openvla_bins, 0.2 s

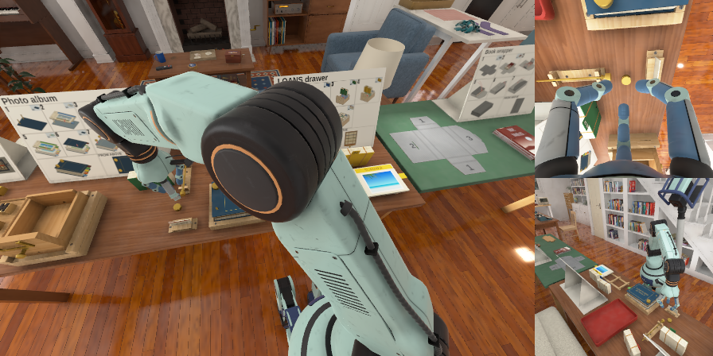R -283 31 547, 0 58 82, -40 75 -53, 40, tips 0 -28 146, 24 14 146, -25 14 147. Base. Head -10 55. Camera 1421, 0 -57 -82

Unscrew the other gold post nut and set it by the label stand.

136 126 129 128 178 198 71 128 128 128 128 128 128 128 128 128 128 128 128 128 128
